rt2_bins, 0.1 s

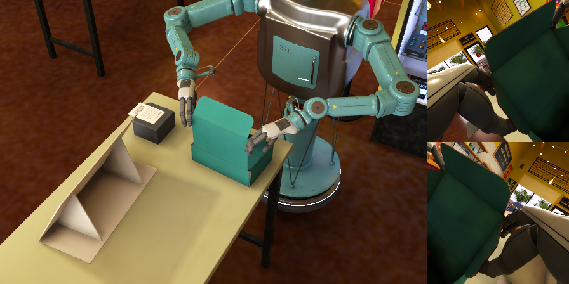R 663 -114 179, 36 37 -86, 80 34 49, 63, tips 15 8 125, 21 86 126, 4 86 125. L 653 141 179, 39 -34 -86, -83 28 -48, 63, tips 14 -7 124, 21 -86 125, 4 -86 125. Base. Camera 1690 704 1385, -58 -41 -71, -57 82 -1

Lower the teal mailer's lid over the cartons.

0 127 130 127 132 134 132 90 128 128 128 128 128 128 128 128 128 128 126 128 125 135 124 89 128 128 128 128 128 128 128 128 128 128 128 128
